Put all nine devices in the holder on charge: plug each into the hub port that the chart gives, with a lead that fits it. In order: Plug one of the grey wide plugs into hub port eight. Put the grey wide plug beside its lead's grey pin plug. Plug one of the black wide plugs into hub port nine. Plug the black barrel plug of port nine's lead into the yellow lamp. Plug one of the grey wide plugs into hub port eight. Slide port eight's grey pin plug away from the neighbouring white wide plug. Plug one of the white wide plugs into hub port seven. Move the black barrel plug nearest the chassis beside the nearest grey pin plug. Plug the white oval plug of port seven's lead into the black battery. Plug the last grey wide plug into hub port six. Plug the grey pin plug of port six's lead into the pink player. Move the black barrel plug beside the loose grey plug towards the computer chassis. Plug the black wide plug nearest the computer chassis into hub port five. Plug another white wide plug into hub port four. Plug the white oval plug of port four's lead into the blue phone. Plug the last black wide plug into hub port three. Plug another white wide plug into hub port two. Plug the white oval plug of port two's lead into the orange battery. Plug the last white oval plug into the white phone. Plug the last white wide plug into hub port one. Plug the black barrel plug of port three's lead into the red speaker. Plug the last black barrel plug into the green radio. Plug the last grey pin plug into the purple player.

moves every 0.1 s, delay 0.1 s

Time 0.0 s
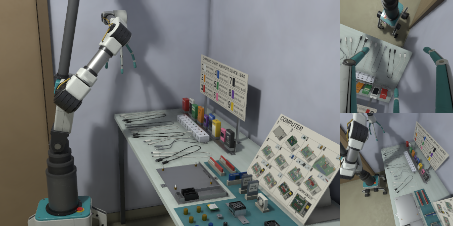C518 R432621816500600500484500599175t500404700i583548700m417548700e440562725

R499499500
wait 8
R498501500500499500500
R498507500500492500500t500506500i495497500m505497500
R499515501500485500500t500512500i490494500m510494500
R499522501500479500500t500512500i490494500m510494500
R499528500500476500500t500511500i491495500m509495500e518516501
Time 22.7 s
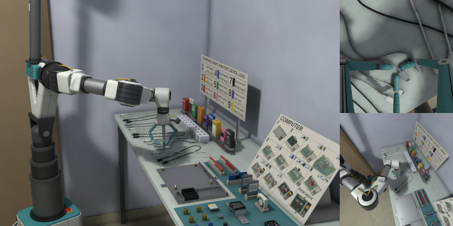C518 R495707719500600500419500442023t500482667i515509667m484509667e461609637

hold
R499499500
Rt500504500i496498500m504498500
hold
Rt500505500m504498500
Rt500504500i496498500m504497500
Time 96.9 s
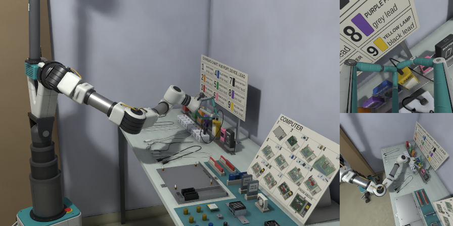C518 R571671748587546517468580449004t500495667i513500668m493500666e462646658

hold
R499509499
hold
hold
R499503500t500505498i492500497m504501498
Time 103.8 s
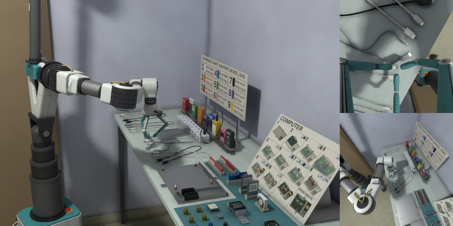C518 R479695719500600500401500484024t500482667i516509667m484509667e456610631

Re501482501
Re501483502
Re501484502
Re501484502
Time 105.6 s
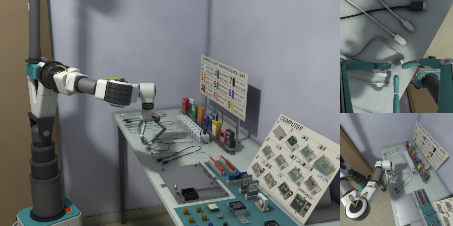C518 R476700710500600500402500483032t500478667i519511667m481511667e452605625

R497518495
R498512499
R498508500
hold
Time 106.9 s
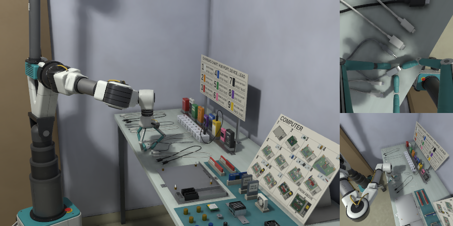C518 R476707708500600500402500482032t500478667i519511667m481511667e451607624

hold
R499499500t500505500i496497500m504498500
Rt500505500i496498500m504498500
Rt500505500i496498500m504498500
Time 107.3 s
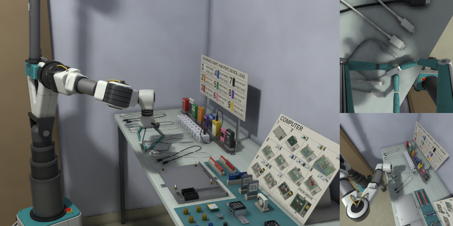C518 R476707708500600500402500482023t500483667i515508667m484509667e451607624

Rt500501500i496498500m504498500
Rt500501499i498499499m502498499
Rt500504497i495497497m504497497
Rt500505497i495497496m505497496
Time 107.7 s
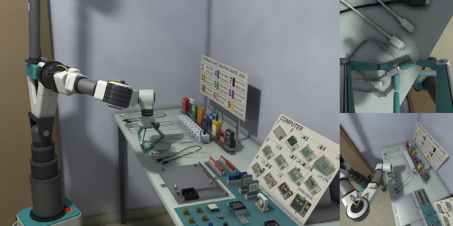C518 R476707708500600500402500482018t500485668i513508668m486508668e451607624

hold
hold
R499500501
Ri496498498
hold
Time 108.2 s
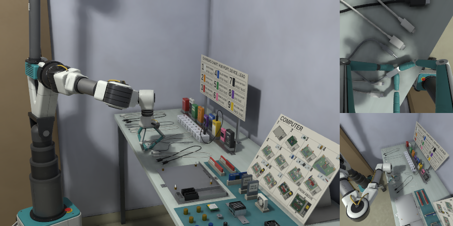C518 R476707708500600500402500482016t500486666i512507667m487508667e451607624

hold
R498497500500507500500
R496495500500515500500
R495494501500521500500
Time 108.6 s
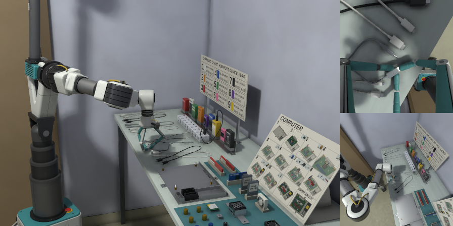C518 R476707708500600500401500484016t500486666i512507667m487508666e451607625

R494494501500523499500
R494496501500524499500
R494496501500524500500m504496498
R494497501500524500500
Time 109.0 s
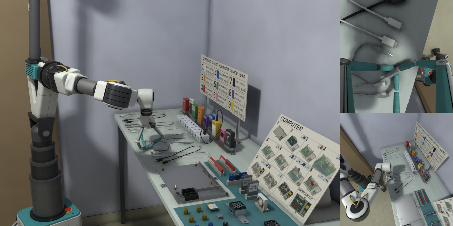C518 R475706709500600500400500508016t500486666i512507667m487508666e451607624

R494497501500524500500
R493498501500524500500
R494498501500524500500
R494499501500524500500
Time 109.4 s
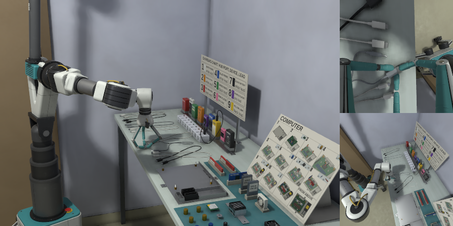C518 R473705709500600500406500535016t500486666i512507667m487508667e450608624

R494499501500524500500
R493499501500524500500
R493499501500524500500
R494500502500524500500
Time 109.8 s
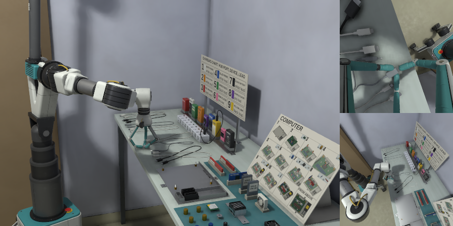C518 R471705709500600500419500559016t500486666i512507667m487508667e450608623

R494501502500524500500t500503499i497497498m504495497
R494503501500523500500
R495503501500522500500
R496502501500516500500
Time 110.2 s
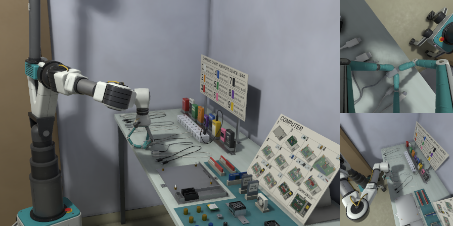C518 R470706710500600500438500578016t500486667i512507667m487508667e451608624

R497501501
hold
hold
hold
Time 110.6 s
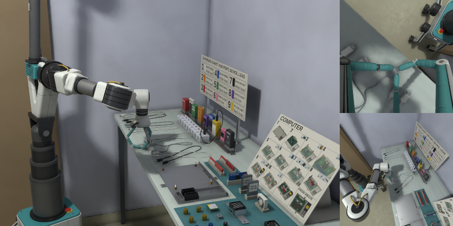C518 R469707710500600500450500586016t500486667i512507667m487508667e451609624

Rt500503499i498498499m503497498
Rt500501500i499499500m501499500
Rt500499500i501500500m499500500
Rt500499500i501501500m499501500
Rt500498500i502501500m498501500
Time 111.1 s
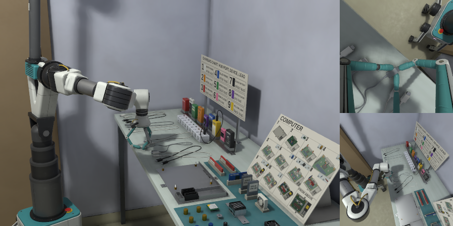C518 R469707710500600500450500586017t500485667i512507667m486508667e451609624

Rt500497500i503502500m498501500
Rt500494500i506504500m495502500
Rt500493500i507504500m494503500
hold
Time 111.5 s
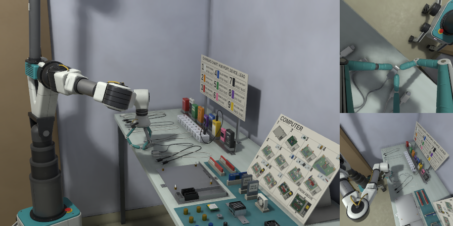C518 R469707710500600500450500586025t500481667i516509667m483510667e451609624

Rm498501500
hold
hold
hold
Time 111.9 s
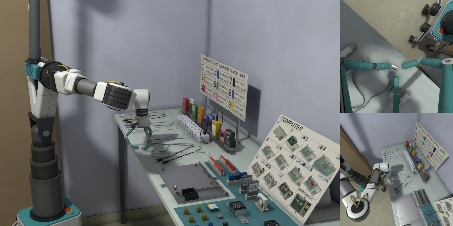C518 R469707710500600500450500586036t500476667i521512667m479512667e451609624

hold
R499497500
R499491500
R499484500500499500500
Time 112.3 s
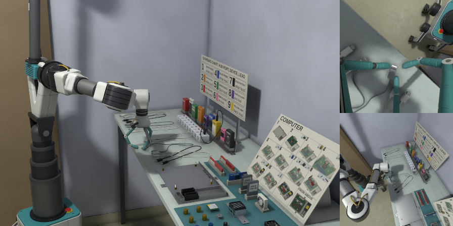C518 R469707710500600500450500586036t500476667i521512667m479512667e451609624

R498482500500493500500
R498485500500487499500
R498490500500488499500
hold
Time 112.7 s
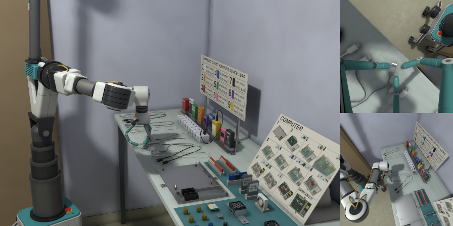C518 R469702710500600500444500583036t500476667i521512667m479512667e450608623

R499497500500497500500
hold
hold
hold
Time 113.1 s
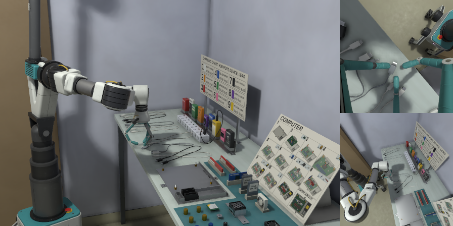C518 R469701710500600500439500579036t500476667i521512667m479512667e449608622

R499497501500492500500t500505500i496498500m504498500
R499496501500484500500
R498495500500477500500t500505500m504498500e500497499
R498495500500475500500t500501500
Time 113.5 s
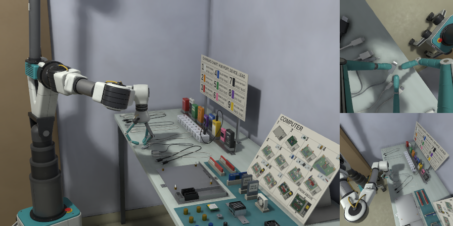C518 R469701710500600500431500573028t500481667i518510667m482510667e449608622

R498495500500475500500t500504498i496498498m505497498
R498495500500475500500t500501500i499500500m501500500
R498495500500475500500t500503499i497498499m503498499
R498495500500474499500t500498501i501500501m499501501
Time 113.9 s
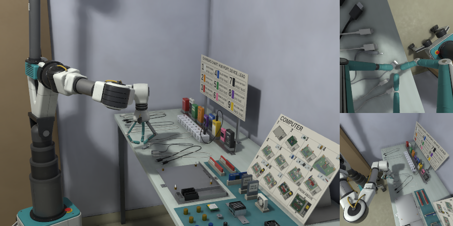C518 R469700710500600500414500550022t500483667i515509666m486509666e449607622

R498495500500474499500t500499501
R498495500500474500500i501501501
R498495501500475500500
R498495501500475500500
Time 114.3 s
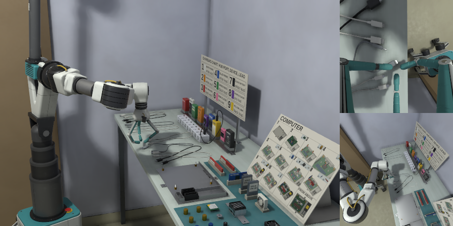C518 R468698709500600500403500523023t500482668i516509667m485509667e449607622

R498495500500475500500
R498494500500475500500
R498494500500475500500
R497494500500474500500
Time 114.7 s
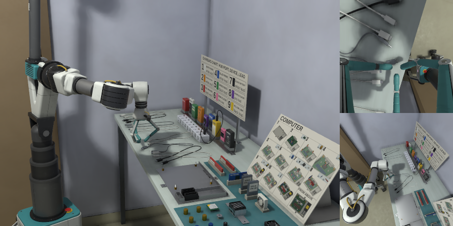C518 R468697710500600500400500495023t500482668i515509667m485509667e449607622

R497495500500474499500
R496495500500476499500
R497496500500483500500
hold
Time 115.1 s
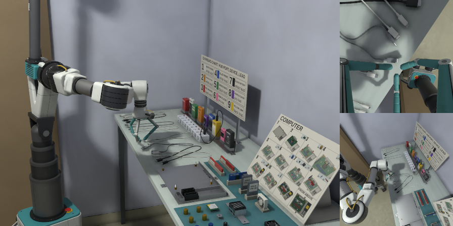C518 R468696709500600500406501467023t500482668i515509667m485509667e448607621

hold
hold
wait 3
R502500503500492499500
R505501505500484499500
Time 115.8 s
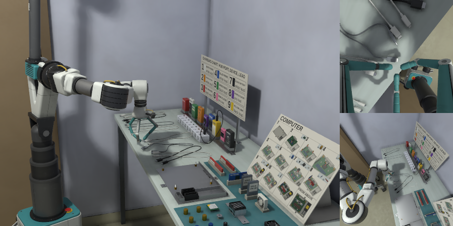C518 R467695709500600500407500463023t500482668i515509667m485509667e448607621

R506502506500478500500
R506503506500476500500e506495505
R506503506500475500500
R506502505500475500500
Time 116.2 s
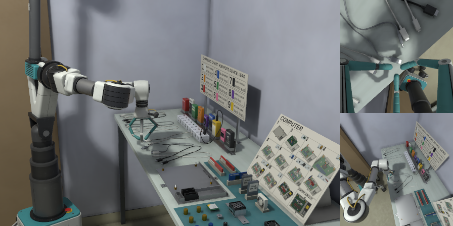C518 R469696711500600500417500445023t500482668i515509667m485509667e450607623

R506502505500476500500
R505503505500476500500
R505504506500475499500
R506505506500476499500
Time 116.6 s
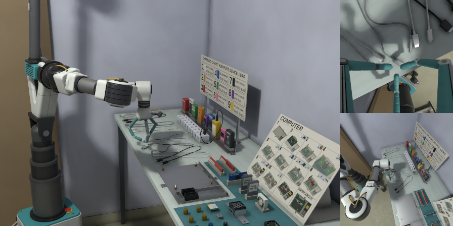C518 R472698713500600500435500424023t500482668i515509667m485509667e452605625

R507509507501479500500
R508514507501484500500
R506518506500490500500
R503519503
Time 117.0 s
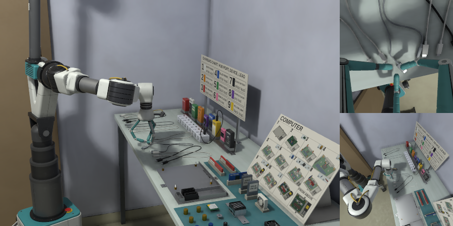C518 R474701715500600501456500410023t500482668i515509667m485509667e454605628

R501514502
R499510501
R499505500
R498503500
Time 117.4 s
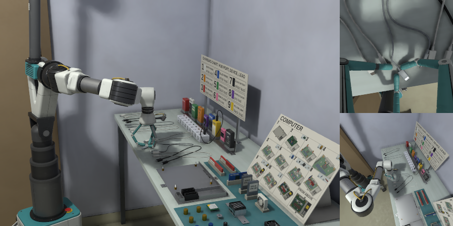C518 R476706716500600500460500408023t500482668i515509667m485509667e456606630

hold
hold
Rt500498501
hold
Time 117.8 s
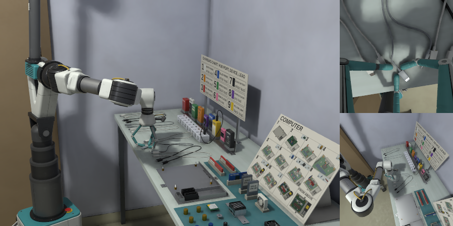C518 R475707715500600500460500408023t500483667i515509667m485509667e456606630

hold
Rt500504500i496498500m504497500
hold
Rt500505500i496498500
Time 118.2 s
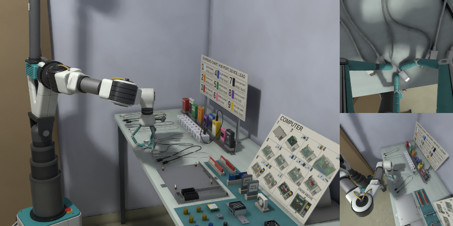C518 R475707716500600500460500408022t500483667i515509667m486509667e456606630

Rt500504500i496498500m504498500
Rt500504500i496498500m504498500
Rt500504500i501500500m500501500
Rt500504501i501501500m499501500
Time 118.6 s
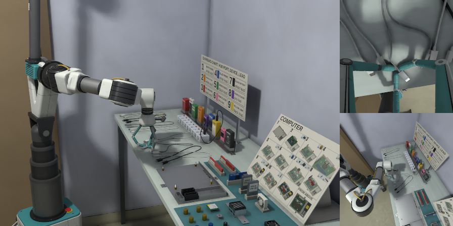C518 R475707715500600500460500408011t500490667i511506668m489506668e456606630

Rt500504501
Rt500504501
R499500500t500505500
Rt500505500
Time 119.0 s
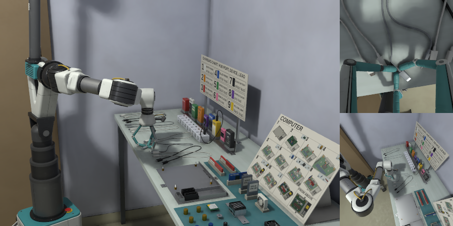C518 R475707716500600500460500408009t500495667i512507668m488506668e456606630

Rt500505500
Rt500501500i498498499m502499499
Rt500502498i494496497m506497497
Rt500503497i493495496m507496496
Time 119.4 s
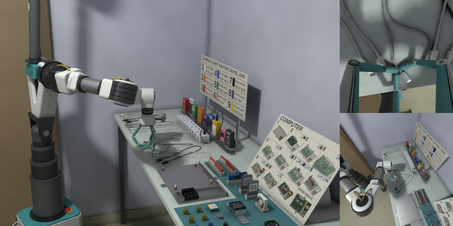C518 R476707716500600500460500408006t500500667i512508668m489506668e456606630

hold
Rt500502499i496497498m502499499
Rt500501500i498498499m501500500
hold
R499500501
Ri497498499
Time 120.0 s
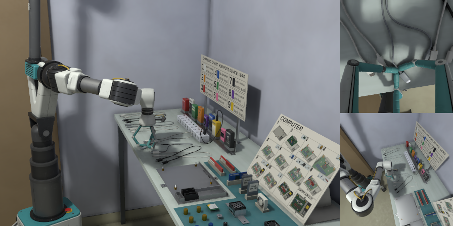C518 R476707716500600500460500408002t500500666i511506667m492505666e456606630

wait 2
R499499500t500502499i496497498m502498499
Rm503498499
Ri495497498
R499500500i496497498
Rt500501500i497498499m501499500
hold
Rm502499499
Rt500502499i496497498
Rm503498498
Rt500503499i495497498m504498498
Rt500503498i495496497
Ri494496497
Rm504498498
R499498500
R499495500
R499491500
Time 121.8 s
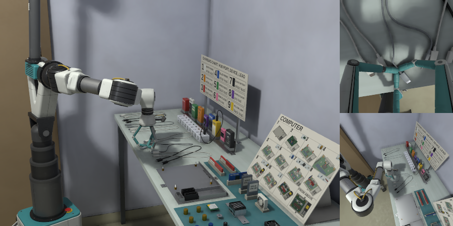C518 R476707716500600500460500408001t500500666i510506667m492505666e456606630

R498485501t500502500i496497499m502499499
R498481501t500501500i498498499m501499499
R498476501
R499475500t500502499i497498498
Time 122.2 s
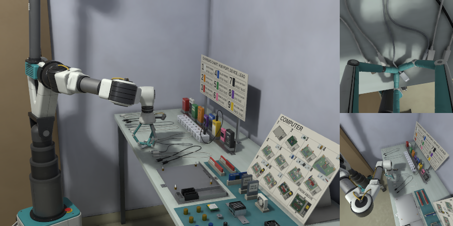C518 R475704716500600500460500408002t500499667i510506667m492505667e455606629

R499481500m502499499
hold
hold
hold
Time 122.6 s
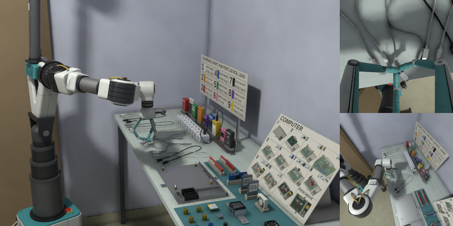C518 R476698716500600500460500408002t500499667i510506667m492505667e454605628

hold
R504487503500501498500
R512475506501502496500
R522465512501505491500
R531462516502507486500
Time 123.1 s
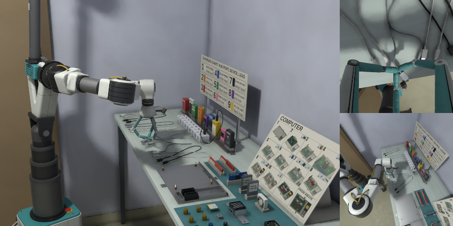C518 R477695716501600500459501409002t500499667i510506667m492505667e455604628

R536465520503509482500
R538469521504510480500e507493510
R538475521504511479500e507493510
R537479521505511479500
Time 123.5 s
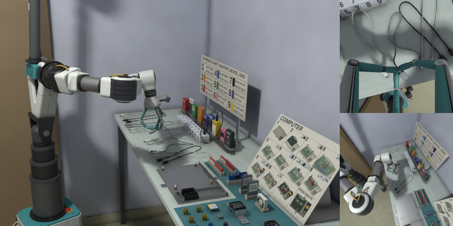C518 R489684722518598502452511413002t500499667i510506667m492505667e456602631

R536483521505510479500
R536485520506510479500
R536488520507509479500
R535489520508509479500
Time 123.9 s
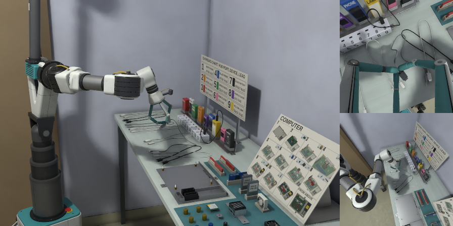C518 R504677728541591504446527420002t500500667i510506667m492505667e460601636

R535491520508509479500
R536492520508508479500
R537494521509508479500
R538496521509507478500e510509519
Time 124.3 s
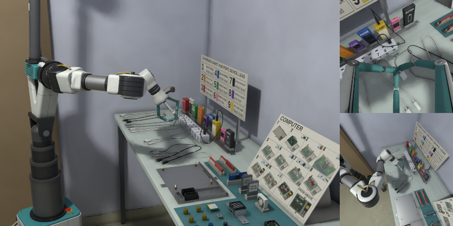C518 R517674735561579505447546429002t500500667i510506667m492505667e463602642

R539498522510507478500e511510523
R541501523510506479500i496498498m503499499
R544505524510506479500i497498498m502499499
R546509524510505480500t500502499i496498498m503499499
